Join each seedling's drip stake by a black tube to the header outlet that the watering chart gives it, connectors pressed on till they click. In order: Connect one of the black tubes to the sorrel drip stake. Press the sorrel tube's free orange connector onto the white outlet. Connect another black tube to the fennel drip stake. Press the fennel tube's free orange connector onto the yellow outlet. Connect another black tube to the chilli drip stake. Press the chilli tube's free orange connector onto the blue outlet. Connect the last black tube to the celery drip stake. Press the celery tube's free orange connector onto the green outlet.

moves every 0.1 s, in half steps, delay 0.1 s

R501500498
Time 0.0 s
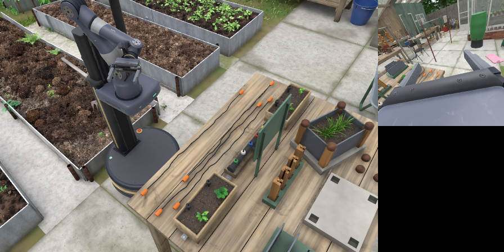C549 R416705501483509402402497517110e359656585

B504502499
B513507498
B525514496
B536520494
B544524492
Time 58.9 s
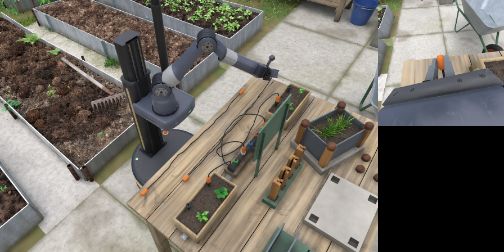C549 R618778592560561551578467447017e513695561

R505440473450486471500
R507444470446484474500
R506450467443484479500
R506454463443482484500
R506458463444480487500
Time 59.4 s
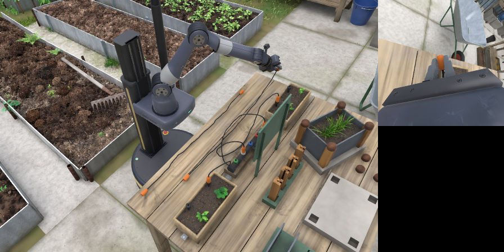C549 R620765584568567530573434482017e505689563

R507468461444480491500
R510472460443480493500
R509478457443478497500
R509482457443476502500
R511488458443474506500
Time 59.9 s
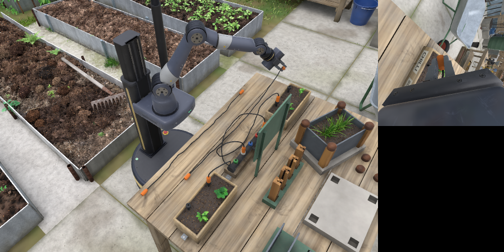C549 R623757574568573507567434533017e503687564

R512494459443474509500
R513500462446474512500
R513506462448472518500
R514512464450470522500
R514518469456472520500
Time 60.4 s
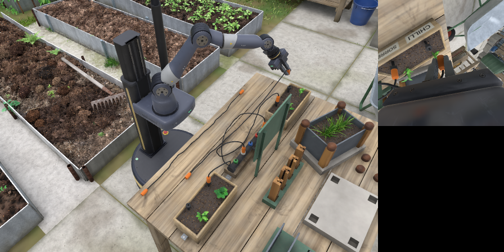C549 R627757563560579485558471576017e508691565

R512522477465476520500
R508522484476482515500
R506528489484488510500
R501526494491494504500
R498516499
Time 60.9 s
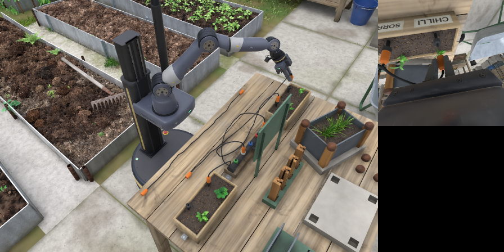C549 R630765558552582474545500590017e517699566

R496508500
R497506501
R498502499
hold
hold
